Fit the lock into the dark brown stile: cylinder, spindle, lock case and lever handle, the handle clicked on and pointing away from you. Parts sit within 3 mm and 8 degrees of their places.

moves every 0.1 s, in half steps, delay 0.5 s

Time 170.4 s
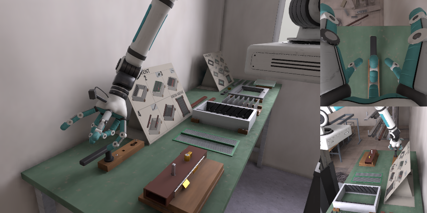C519 R455579399468580449485549586095t500387634i603467636m523531647r509488620l464488646e532444428

R503534503
R501528502
R504516499
hold
hold
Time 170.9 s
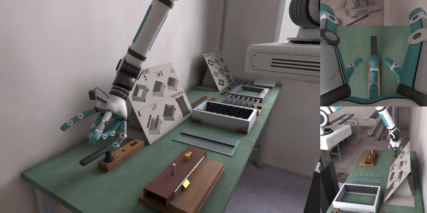C519 R455582399468580449485549586095t500387634i603467636m523531647r509488620l464488646e531447428

hold
Rm494492500l509503500
Rm495493502l508503502
Rm493491499l510503500
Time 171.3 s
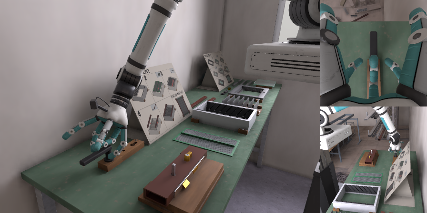C519 R455587399468580449485549586095t500387634i603467636m523531647r509488620l464488646e529450428

Rm492489497l512504498
Rm491488495l513504496
Rm492489496l513504496
Rm493490496l512504496
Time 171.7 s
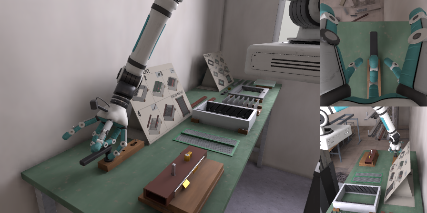C519 R455587399468580449485549586092t500387634i603467636m519527647r509488620l468490647e529450428

Rm493490495l512504495
Rm493490495l512504495
Rm492490494l512505494
hold
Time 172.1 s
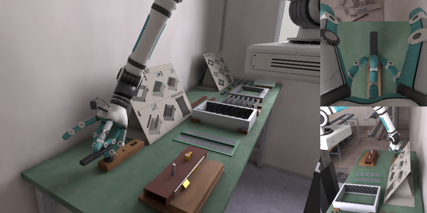C519 R455587399468580449485549586082t500387634i603467636m511515644r509488620l482494644e529450428

hold
R502474499
R503448500
R504434499
R509432498500502500500
R520436493502514493500
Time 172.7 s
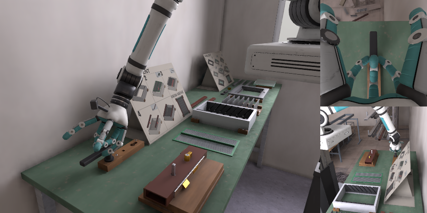C519 R455587399468580449485548586080t500387634i603467636m510512644r509488620l485494645e529450428

R534448487505528488500
R544464481507542484500
R550476479507550481500
R553482479507552481500
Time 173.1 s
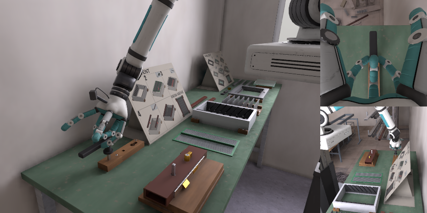C519 R455575399468580450485548586080t500387634i603467636m511512644r509488620l485494645e534440427

R553486479508554485500
R554486478509554489500
R557488478509554492500
R554492481509552498500
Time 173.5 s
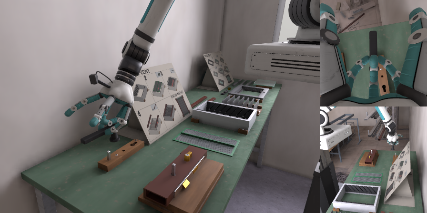C519 R464567396465586464517544588080t500387634i603467636m511511644r509488620l485493645e542427420

R553496482508548501500
R553498482507544502500
R550498482505542506500
R553502482506544510500
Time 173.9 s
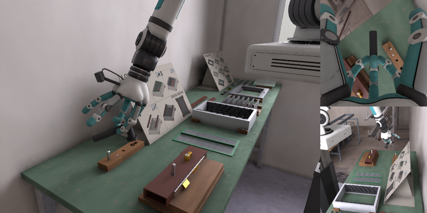C519 R473564392462591482552537577080t500387634i603467636m511511644r509488620l485493645e550419411

R559504479509548516500
R564506477508548522500
R565508474506546526500
R557512478505538525500
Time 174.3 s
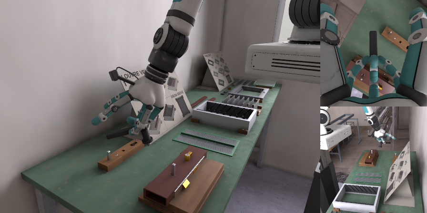C519 R484563388458591502576534556080t500387634i603467636m511511644r509488620l485493645e556416402

R538520486504524515500
R519524495502510506500
R507516499
hold
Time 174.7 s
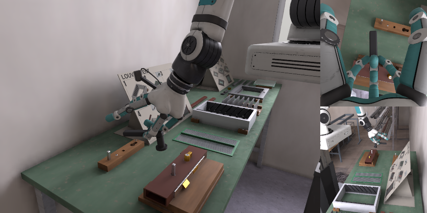C519 R496564384450584523586543528080t500387634i603467636m511511644r509488620l485493645e561417388

R503498500500500500500
R503498500
hold
hold
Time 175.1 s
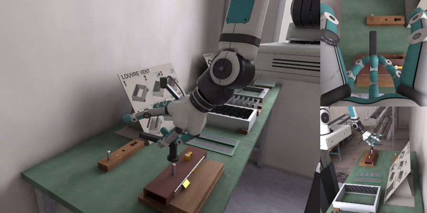C519 R503568381446578533584551516080t500387634i603467636m511511644r509488620l485493645e561422380

hold
hold
R500498503
hold
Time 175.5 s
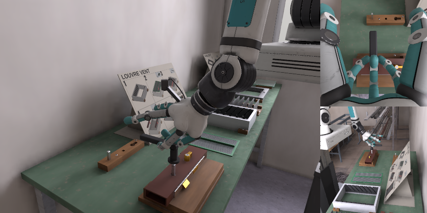C519 R503569381446578533584551516080t500387634i603467636m511511644r509488620l485493645e561422380

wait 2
R503500503
R501504502500502500500
R501508502
R501508502
R503508503498500501500
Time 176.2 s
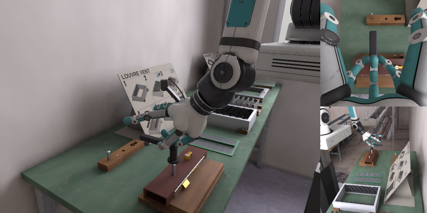C519 R503569381446578533584551516080t500387634i603467636m511511644r509488620l485493645e561422380

R503510503497500500500
R503510503
R500508503497500500500
R500508503
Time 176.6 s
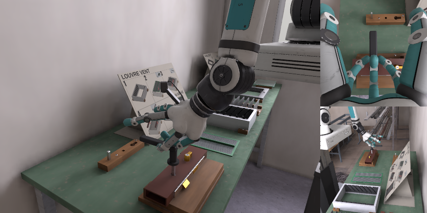C519 R503571381447578533584551515080t500387634i603467636m511511644r509488620l485493645e560424379

R503508503
R503508503498500501500
hold
hold
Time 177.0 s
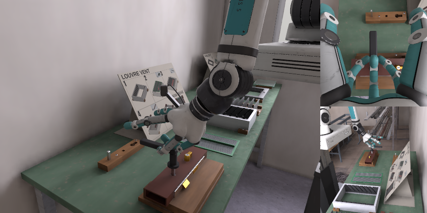C519 R503573381447579532585551514080t500387634i603467636m511511644r509488620l485493645e558425379

hold
R503510500501500502500
R504520499502500506500
R503520500
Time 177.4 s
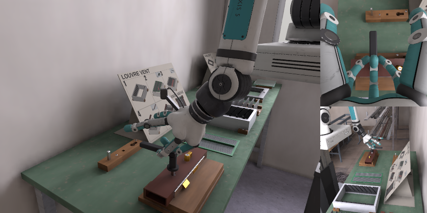C519 R503575382447579531584552514080t500387634i603467636m511511644r509488620l485493645e557427379

R503514500
R503512503501500502500
R503512503r499500501
R501514502r497502505
